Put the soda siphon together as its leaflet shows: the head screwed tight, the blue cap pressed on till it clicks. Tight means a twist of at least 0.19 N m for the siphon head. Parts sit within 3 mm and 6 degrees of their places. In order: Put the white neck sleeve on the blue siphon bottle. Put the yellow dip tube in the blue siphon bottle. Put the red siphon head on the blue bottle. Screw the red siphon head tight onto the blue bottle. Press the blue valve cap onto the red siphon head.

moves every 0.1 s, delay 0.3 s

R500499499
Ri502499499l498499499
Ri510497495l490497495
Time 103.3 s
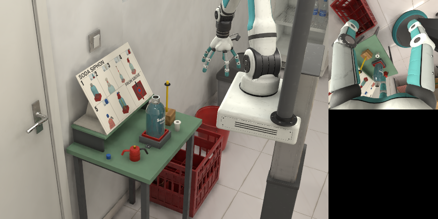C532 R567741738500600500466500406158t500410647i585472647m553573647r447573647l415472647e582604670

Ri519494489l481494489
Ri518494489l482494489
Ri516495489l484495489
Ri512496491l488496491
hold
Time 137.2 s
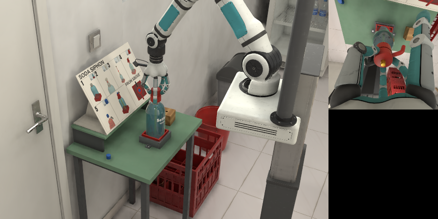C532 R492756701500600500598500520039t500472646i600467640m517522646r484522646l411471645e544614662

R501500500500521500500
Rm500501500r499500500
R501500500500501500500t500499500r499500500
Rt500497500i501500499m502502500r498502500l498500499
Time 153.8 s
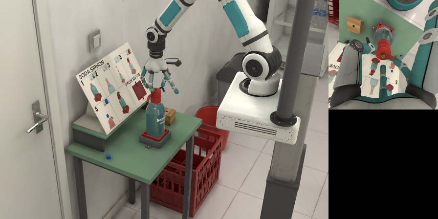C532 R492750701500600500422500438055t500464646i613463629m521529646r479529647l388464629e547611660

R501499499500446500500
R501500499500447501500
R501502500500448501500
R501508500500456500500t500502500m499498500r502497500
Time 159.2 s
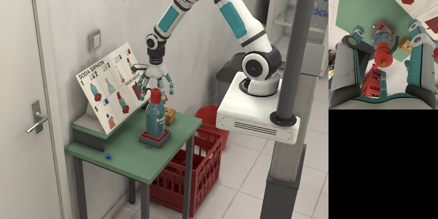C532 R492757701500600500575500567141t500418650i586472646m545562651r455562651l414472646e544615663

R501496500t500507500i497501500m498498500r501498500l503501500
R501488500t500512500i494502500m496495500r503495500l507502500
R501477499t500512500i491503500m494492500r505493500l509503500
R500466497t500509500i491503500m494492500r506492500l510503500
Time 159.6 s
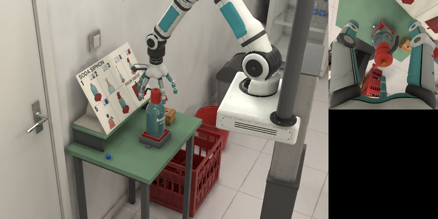C532 R492757701500600500575500566158t500410646i586472647m553572646r448572647l414472646e544615663

R495465491501501501500t500506500i490503500m494492500r506492500l510503500
R486477478502502501500t500504500i490503500m494492500r506491500l510503500
R477494466503502501500t500504500i490504500m494491500r506492500l510503500
R472509461504502501500t500505500i490504500m493491500r506491500l510504500
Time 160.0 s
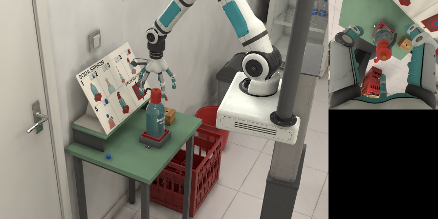C532 R492746700500600500575500566138t500425647i575476647m546563647r454563647l426476647e550609657

R471517462504503502500t500506500i489504500m493491500r506491500l511504500
R471522464504503502500t500507500i489503500m493491500r506491500l511504500
R471524467503502502500t500508500i489503500m493491500r507491500l511503500
R470526470503502503500t500508500i489503500m493490500r507491500l511503500
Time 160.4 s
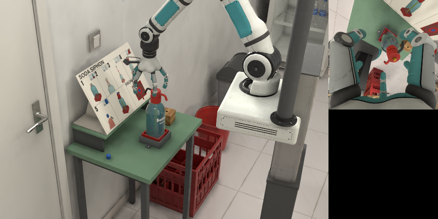C532 R483744688499600505577498564120t500430647i564479647m539554647r460555647l436479647e547609652

R469528472503502503500t500508500i489504500m493490500r507491500l511504500
R469530474503502502500t500508500i489504500m493490500r507491500l511504500
R469533477503502502500t500509500i489504500m493490500r507491500l511504500
R469535481502501502500t500510500i489504500m493490500r507490500l512504500
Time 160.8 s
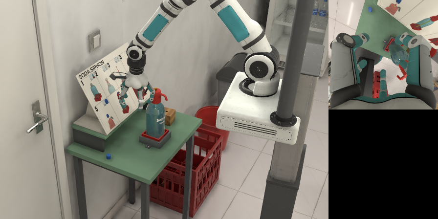C532 R468756672496599511580497560093t500440647i549484647m530541647r469542647l451484647e532618645

R471537484502501502500t500511500i489504500m493491500r507490500l512504500
R474540488502501502500t500511500i488504500m493491500r507490500l512504500
R478543491502501502500t500511500i488503500m493491500r507491500l511504500
R482546495501501502500t500511500m497495500r505493500l506502500
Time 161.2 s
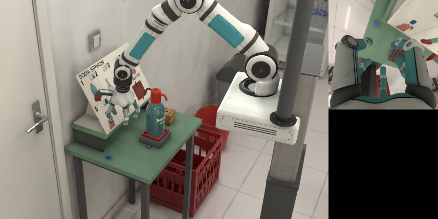C532 R454771662495599515581495558067t500452647i537488647m522530647r477531647l464489647e518632641

R486546499501501502500t500511499i494502499m497495499r504494499l506502499
R490544502t500511499i496502499m498496499r503496499
R493537504t500508500l503501500
R497527505t500504499i492503497m495493497r505493497l508502497
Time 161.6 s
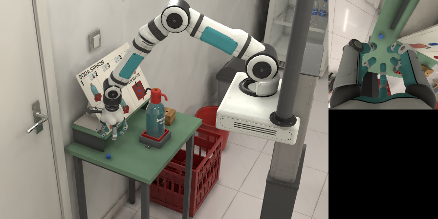C532 R445788659494598518582495557044t500464647i525492647m515521647r484522647l475492647e510645639

R499516504t500500501i499500500m500500501r501499500l501500500
R501506502t500502501m500501501
Rt500504498i496501498m497497498r503497498l504501498
Rt500513494i485505492m490487491r509487492l515505492
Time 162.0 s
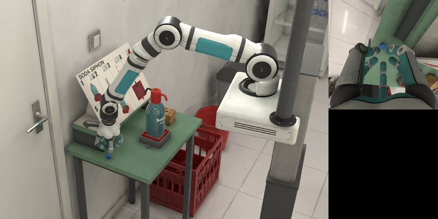C532 R441806660493598518582495556027t500475646i519494645m512516645r488516646l481494645e505662640

Rt500502500i502499501m501501501r499501501l498499501
Rt500498502
hold
Rl496499502
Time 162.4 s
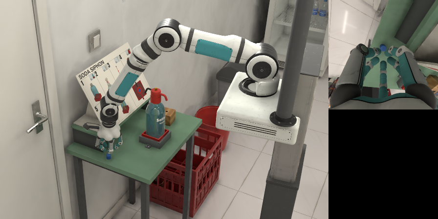C532 R441807660493598518582496557012t500483643i512496642m507510642r493510642l488496642e505662640

hold
hold
R501505501
R500511502
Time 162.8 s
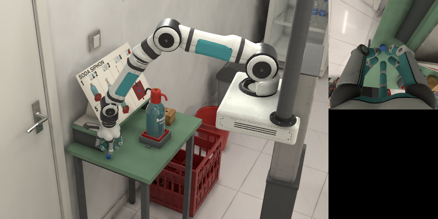C532 R441807660493598518582496557027t500478646i521493646m513517647r488517647l479493647e505662640

R500515503
R500514504
R501514504
R500513503
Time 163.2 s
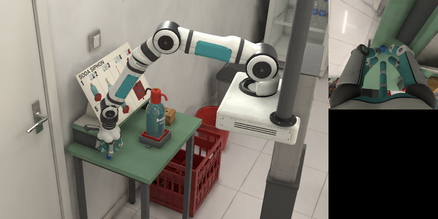C532 R441810661493598518582496557027t500478646i521493646m513517647r487517647l479493647e504665641

R500513502
R501512502t500501500i499501500m499498500r501498500l502501500
R501508502t500504500i496502500m497495500r503496500l505502500
R501504502i495502500m496495500r503496500l505502500
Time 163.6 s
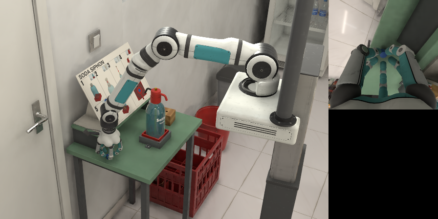C532 R440817662493598518582496557027t500478646i521493647m513517647r487517647l479493647e503672642

Rt500504500i495501500m496495499r503496499l506502499
Rt500505501i495501500r503496500l505502500
Rt500504498i494502497m495494496r504495497l507502497
Rt500513492i481506488m488483487r511485488l519506487
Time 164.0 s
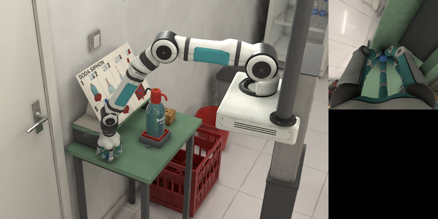C532 R440820662493598518582496557019t500481646i518495647m510514647r490514647l483495647e503675642

Rt500520486i472509479m482475478r517476479l529509478
Rt500518488i474508481m484477481r515479482l526508481
Rt500520486i471508478m482475478r517478479l528508478
Rt500521486i470508477m482474477r518477478l530509477
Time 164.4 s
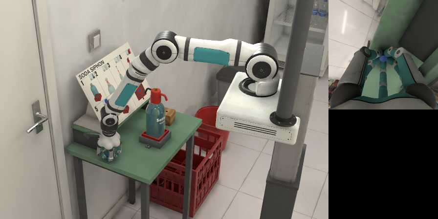C532 R440820662493598518582496557014t500484646i516496646m509512646r491511646l486496646e503675642

hold
Rt500521486
R501494499
R502485498
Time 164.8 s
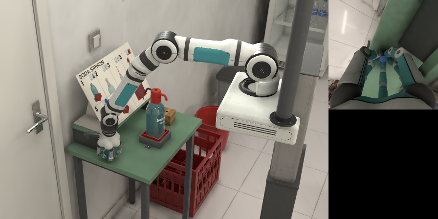C532 R440820662493598518582496557013t500484646i515497646m508512646r491510645l486496646e503675642

R503472496
R505460493i470507477r519478478l530508477
R507451493
R509447495
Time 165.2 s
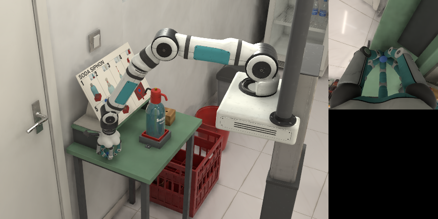C532 R440816662492598518582496557013t500484646i515497646m508512646r491510645l486496646e503672642

R513446500i469506477m483473476
R518446505
R523449512
R527454518
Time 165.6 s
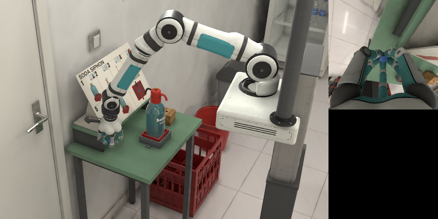C532 R444792659492598518582496557013t500484646i515496646m508512646r491510645l486496646e509648640

R531459524
R534463529t500522485m483474477r519479479
R535466531
R535468532
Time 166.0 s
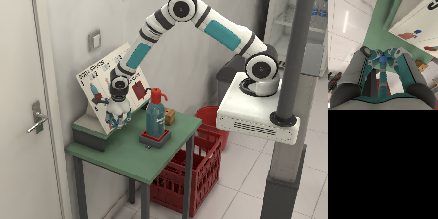C532 R453774665492598518582496557013t500484646i515496646m508511646r492510645l486496646e517633641

R536469533
R536469533
R536468532
R536468532
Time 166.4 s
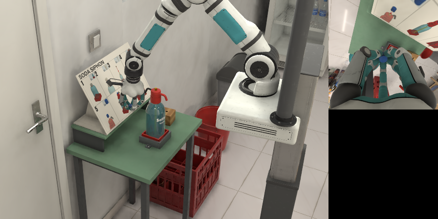C532 R468760678492598518582496557013t500484646i515496646m509511646r492511645l486496646e531619647

R535470531
R532473529
R525483524i469506476r518479480l530507477
R517500515
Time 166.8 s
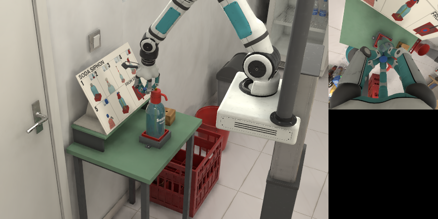C532 R483747692492598518582496557013t500484646i515496646m509511646r492511645l486496646e546609650

R508508507
R503506502
hold
hold
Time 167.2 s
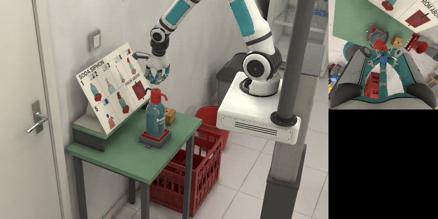C532 R492742700492598518582496557013t500484646i515496645m509511646r492511645l486496646e554605652

hold
hold
R501499500i469506477r518480481l530506478
hold
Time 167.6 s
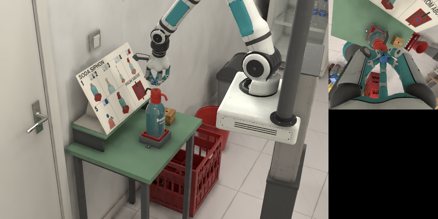C532 R492743700493598518582496557013t500484646i515496645m509511646r492511645l486496646e553605652

hold
R501505500
R501510500
R501512500
R501510500
R502509501
R502509501t500523484i469505477l530505477
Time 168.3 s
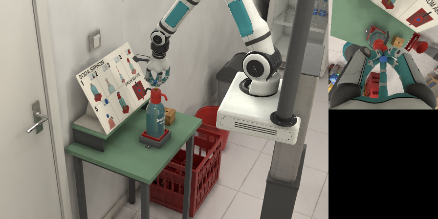C532 R492746700493598518582496557013t500484646i515496645m509511646r492511645l486496646e552606653

R502511500
R502514501t500522484i468506476m482476478r517481483l530505478
Rt500521486i470511477m479476477r515477480l528509479
R501512502
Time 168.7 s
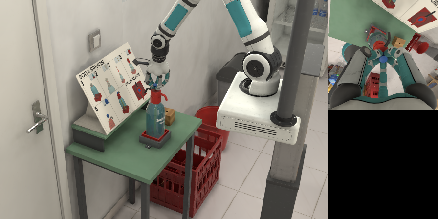C532 R492749700492598518582496557012t500484645i516495645m509511646r493510644l486496645e550608655

hold
hold
R501509501
R501506501
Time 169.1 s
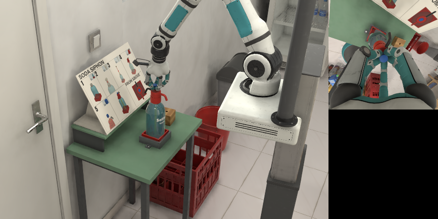C532 R492749700492598519582496557012t500483645i516493646m512508645r495510643l488498644e549608655

R501504501
R501501500
hold
hold
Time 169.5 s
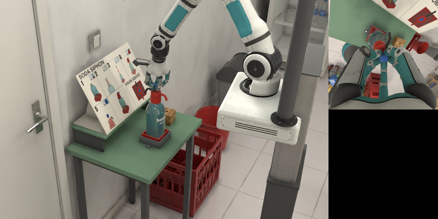C532 R492749700492598518582496557012t500483645i516493646m512508645r495510643l487498644e550608655

hold
R502502501500500502500
R503502501499500504500
R503502501499500505500
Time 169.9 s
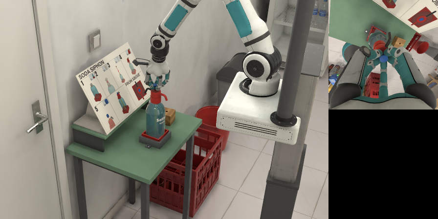C532 R492749700493598518582496556012t500483645i516494646m511509645r494510643l487498644e550608655

R503503502499500505500
R504503502499500505500
R504503502499500504500
hold
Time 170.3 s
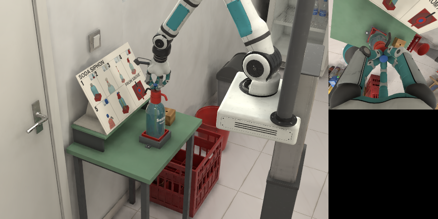C532 R492749700488598518582500557012t500483645i516494646m511509645r494510643l487498644e551607655

Ri469511477r516478480l528508478
hold
hold
R502500501
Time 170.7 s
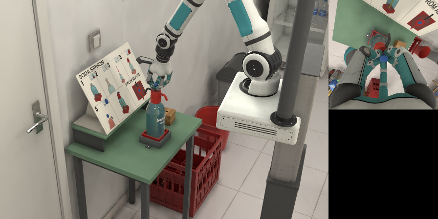C532 R493749700483597517582505557012t500483645i516494646m511509645r494510643l487497644e553606655

R502497501
R502497501
Ri470510477m479476476r516477478
hold
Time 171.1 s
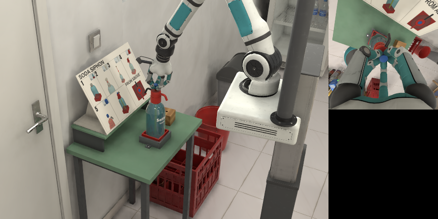C532 R493749700483597516582505557012t500483645i516494646m511509645r495510643l487498644e553606655

hold
R501499500500500498500
R502499500501500496500
R501499500501500497500
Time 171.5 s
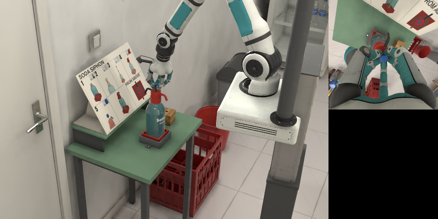C532 R493748701483597516582505557012t500483645i516494646m511509645r495510643l487498644e553606655

hold
R501500500
R502501500
R501502500
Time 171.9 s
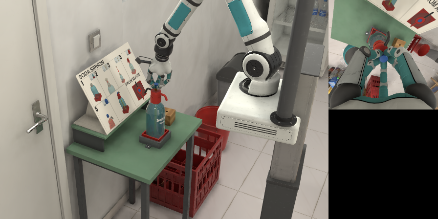C532 R493748701487598517582501557012t500483645i516494646m511509645r495510643l487498644e553606655

R501502500
R501502500
R501502500
hold
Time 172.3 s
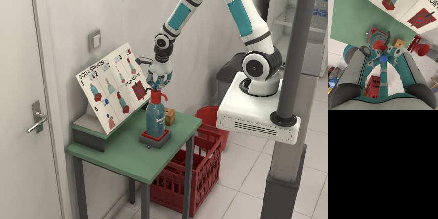C532 R493749701487598517582501557012t500483645i516494646m511509645r495510643l487498644e552606655

hold
hold
R502502500
R502505500
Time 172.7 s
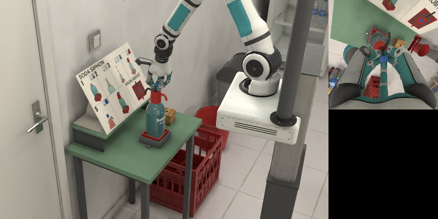C532 R493750700487598517582501557012t500483645i516493646m511509645r495510643l487498644e552607655

R501506501
R501505501
R501504501
R501506500t499521487i470511478m480475476r517476477
R501506501
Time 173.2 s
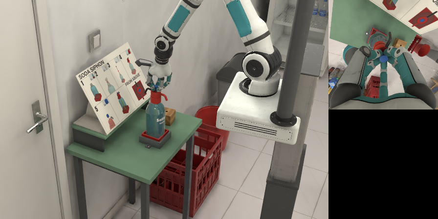C532 R493752700487598517582501557012t500483645i516493646m511509645r495510643l487498644e551608656

R501506501500500499500
hold
hold
R501503501i469511476m477477476r514477480l528506479
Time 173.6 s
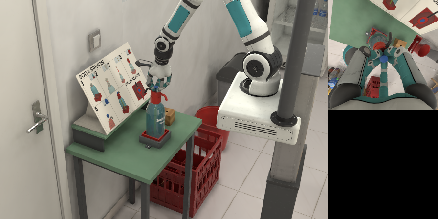C532 R493752700487598517582501557012t500484645i516494646m512509646r495510643l487498644e550608656

R501501501
R501499501
R501497501
R501496501
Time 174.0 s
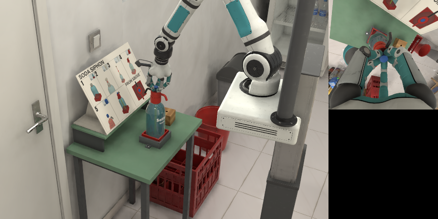C532 R493752700487598517582501557012t500484645i516494646m512509646r495511643l487498644e550608656

hold
hold
hold
hold
R501498500t500511494i483506490m488487490r508487491l515504491
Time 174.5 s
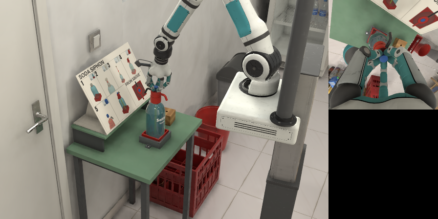C532 R493752701488598517582500557013t500484645i516493646m511509646r494510644l487498644e550608656

R501499500t500499500i499500500m500499500r500499500l501500500
Ri501500500m500501500r500501500l499500500
Rm500500499r500500499
Rt500500499i500500499m500500499r500500499l499500500
R502499500t500499500l499500500
R502491499t500495500i504499499m502503499r497503500l495498500
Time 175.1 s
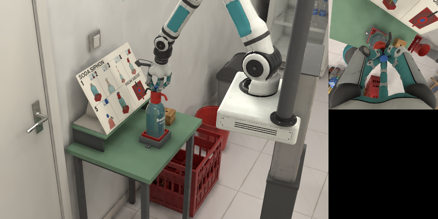C532 R493751700488598517582500557017t500482646i518492647m513511647r493512645l486498645e550608656

R503481499t500490500i509498499m505511499r491510501l488495501
R505468497499500499500t500489500i509498499m505512500r490512501l489494501
R508460495497500498500t500494501i506499501m503509501r493508502l492496502
R511462494493500495500t500499501
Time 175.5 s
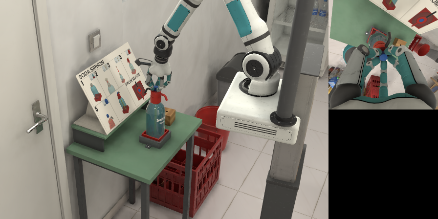C532 R493749700488598517582500557022t500478646i520492646m514513646r492514644l483497644e551607655

R514469494489500492500l498499501
R512477495489500492500
R509483497491500494500
R506491498494500496500
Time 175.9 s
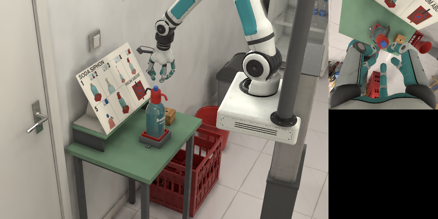C532 R497734698492599511582500557042t500470647i528490647m517523646r483524646l473492646e560601649

hold
hold
hold
hold
